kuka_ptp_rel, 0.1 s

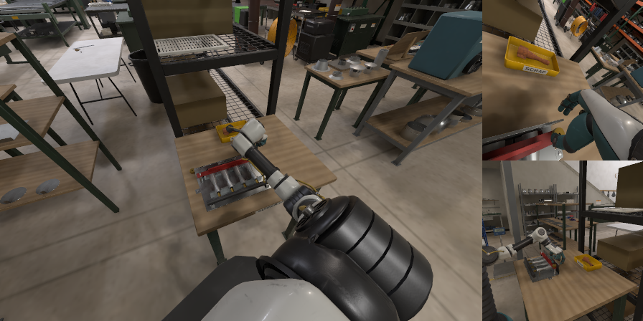R joints 15 33 89 2 -83 57, 468 -523 92, 0 0 -100, 51 -86 0, 43, tips 15 17 124, 24 76 126, 7 76 125, -10 41 66, -21 39 60. Torso joints 440. Base. Head -42 47. Camera 50 -60 682, 50 -46 -73, -67 -74 0

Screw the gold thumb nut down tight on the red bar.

PTP_REL {A1 0.47, A2 -0.72, A3 -0.23, A4 -1.69, A5 -2.02, A6 2.80}
GRIP(36.7)
SET_thumb({thumb_x 0.0, thumb_y 6.2, thumb_z -0.9})
SET_index({index_x -1.0, index_y -2.5, index_z -1.0})
SET_middle({middle_x 0.0, middle_y -1.5, middle_z -1.0})
SET_little({little_x 0.5, little_y 0.0, little_z -1.4})
